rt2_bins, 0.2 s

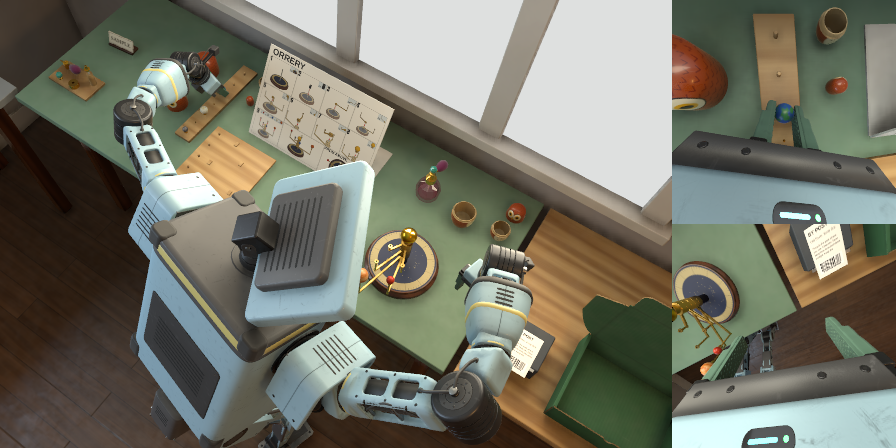R 447 -339 301, -1 0 -100, 0 -100 0, 110. L 463 734 42, 46 -2 -89, -4 -100 0, 23. Base. Camera -150 -503 1635, 32 35 -88, 76 -65 2

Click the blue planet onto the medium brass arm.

0 128 128 128 128 128 128 0 128 128 141 128 128 128 252 128 128 128
